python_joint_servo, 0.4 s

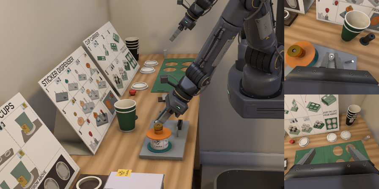R joints -79 28 -103 132 78 19 95, 434 -290 998, 67 -6 -74, -9 -100 0, 110. L joints 56 23 24 129 12 -19 132, 428 391 857, 63 12 -76, 18 -98 0, 17. Torso joints 492. Base. Camera 237 1505 1444, 19 -90 -39, -98 -18 -7
right.servo_j([-1.382, 0.489, -1.805, 2.304, 1.359, 0.332, 1.662])
right.gripper.move(0.110)
left.servo_j([0.970, 0.405, 0.415, 2.259, 0.213, -0.325, 2.303])
left.gripper.move(0.017)
torso.move(0.492)
base.move(0.000, 0.000, 0.000)

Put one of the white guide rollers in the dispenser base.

left.servo_j([0.973, 0.406, 0.417, 2.259, 0.211, -0.326, 2.304])
left.gripper.move(0.034)
